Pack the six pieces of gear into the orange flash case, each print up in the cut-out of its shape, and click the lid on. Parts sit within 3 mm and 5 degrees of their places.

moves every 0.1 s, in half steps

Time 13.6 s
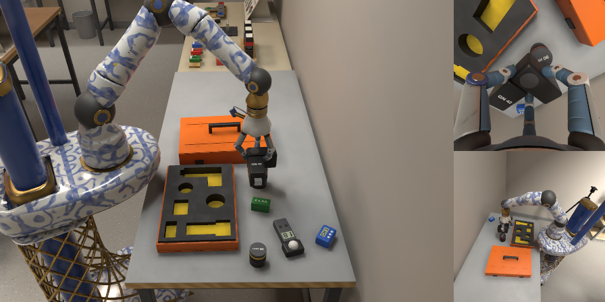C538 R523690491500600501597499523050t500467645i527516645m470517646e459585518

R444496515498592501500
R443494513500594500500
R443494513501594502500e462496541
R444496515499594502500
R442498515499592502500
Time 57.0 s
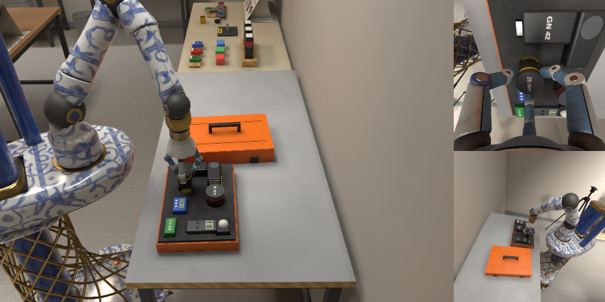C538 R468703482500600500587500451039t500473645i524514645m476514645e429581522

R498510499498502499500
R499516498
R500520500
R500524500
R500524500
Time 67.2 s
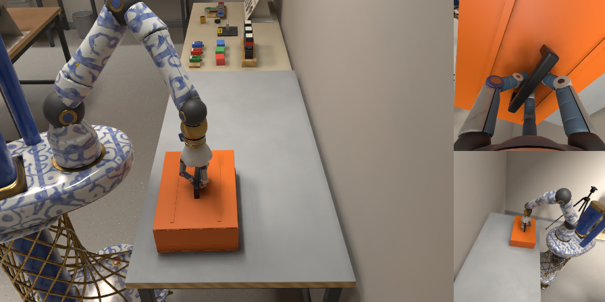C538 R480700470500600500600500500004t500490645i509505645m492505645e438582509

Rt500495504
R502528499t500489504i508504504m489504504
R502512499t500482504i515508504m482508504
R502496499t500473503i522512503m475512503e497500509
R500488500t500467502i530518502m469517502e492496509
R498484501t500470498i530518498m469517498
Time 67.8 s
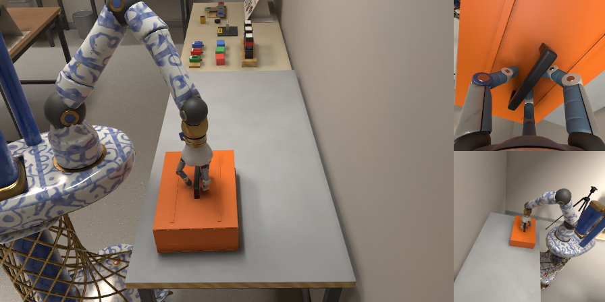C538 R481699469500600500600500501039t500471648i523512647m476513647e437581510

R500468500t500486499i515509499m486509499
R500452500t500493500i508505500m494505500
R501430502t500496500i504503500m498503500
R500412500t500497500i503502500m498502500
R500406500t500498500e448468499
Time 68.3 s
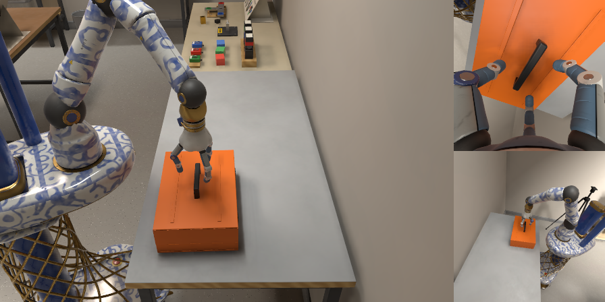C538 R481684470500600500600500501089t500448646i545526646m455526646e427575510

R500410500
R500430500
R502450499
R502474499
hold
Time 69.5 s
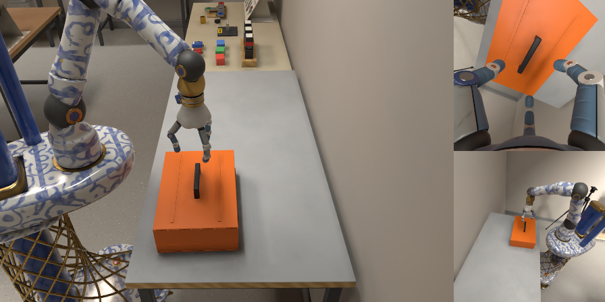C538 R481667470500600500600500500090t500447646i546527647m454527646e418570508

done
